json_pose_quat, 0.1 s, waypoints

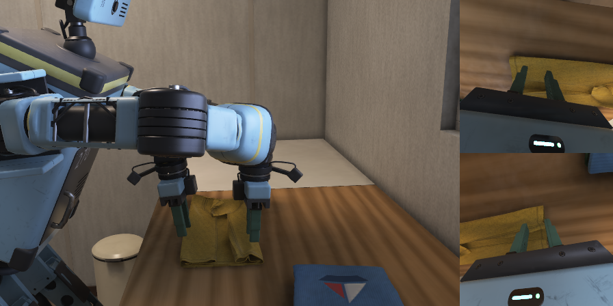R 487 -152 866, -5 -2 -100, 8 -100 1, 33. L 335 -108 867, 13 0 -99, 12 99 2, 36. Base. Camera 426 -1046 1262, 2 97 -24, 100 -3 -3
{"right": {"position": [0.487, -0.152, 0.866], "rotation": [0.008, 0.999, 0.040, -0.027], "gripper": 0.033}, "left": {"position": [0.335, -0.108, 0.867], "rotation": [0.065, 0.063, 0.996, 0.005], "gripper": 0.036}, "base": [0.000, 0.000, 0.000]}

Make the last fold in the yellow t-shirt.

{"right": {"position": [0.487, -0.151, 0.859], "rotation": [0.008, 0.999, 0.046, -0.028]}, "left": {"position": [0.336, -0.118, 0.860], "rotation": [0.066, 0.077, 0.995, 0.006]}}
